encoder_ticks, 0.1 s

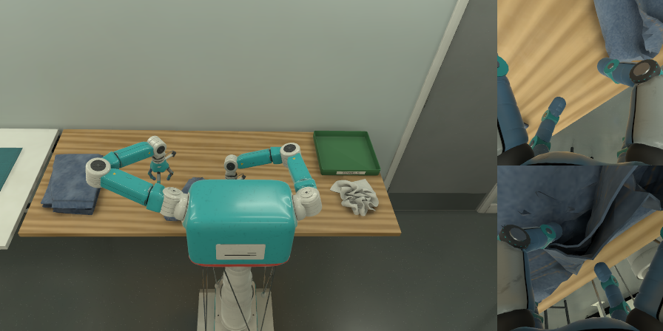R joints 86 15 -88 88 -75 76 86, 306 34 50, -34 -1 -94, -94 0 34, 50, tips 0 -32 123, 96 0 108, 0 32 123, -92 0 112. L joints 72 95 -68 129 -81 82 -40, 343 372 181, 0 1 -100, 0 -100 -1, 50, tips 0 31 123, 95 0 109, 0 -32 123, -93 0 112. Torso joints 454. Base. Camera -1010 53 1643, 70 -5 -71, -3 -100 4
3026,2215,1045,3053,1194,2908,3026,50,0,-32,123,96,0,108,0,32,123,-92,0,112,2863,3128,1273,3511,1129,2979,1593,50,0,31,123,95,0,109,0,-32,123,-93,0,112,454,0,0,2048

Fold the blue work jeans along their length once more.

3026,2213,1043,3064,1191,2903,3039,50,0,-31,124,96,0,108,0,31,123,-96,0,108,2863,3128,1273,3511,1129,2979,1593,50,0,31,123,97,0,109,0,-32,123,-96,0,108,454,0,0,2048
